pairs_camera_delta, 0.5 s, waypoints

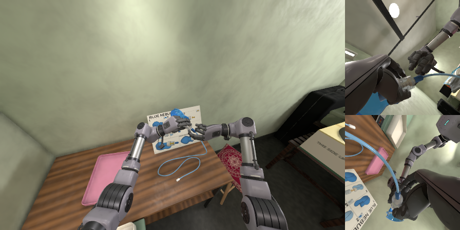R 118 77 631, -73 -29 61, -67 49 -56, 56, tips 15 12 125, 24 82 125, 5 82 125, -11 40 66, -27 37 59. L 86 55 645, 91 -8 41, -30 55 78, 26, tips 15 -19 124, 22 -63 125, 5 -58 126, -12 -42 56, -28 -40 51. Base. Head 6 40. Camera 793, 0 -77 -64

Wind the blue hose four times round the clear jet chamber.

R: position x=-15 y=-3 z=+14 rotation rx=+1.7 ry=+0.5 rz=-0.7 grip=-12 thumb thumb_x=+0 thumb_y=+5 thumb_z=+0 index index_x=+0 index_y=-5 index_z=+0 middle middle_x=+0 middle_y=-4 middle_z=+0 ring ring_x=+0 ring_y=+0 ring_z=+0 little little_x=+0 little_y=+1 little_z=+0 | L: position x=+1 y=+0 z=+0 grip=-14 thumb thumb_x=+5 thumb_y=-45 thumb_z=-19 index index_x=-2 index_y=+25 index_z=-10 middle middle_x=+0 middle_y=+22 middle_z=-14 ring ring_x=+0 ring_y=+0 ring_z=+0 little little_x=+0 little_y=+0 little_z=+0 | base forward=+0 left=+0 turn_left=+0.0 | head pan=-0.1 tilt=+0.0
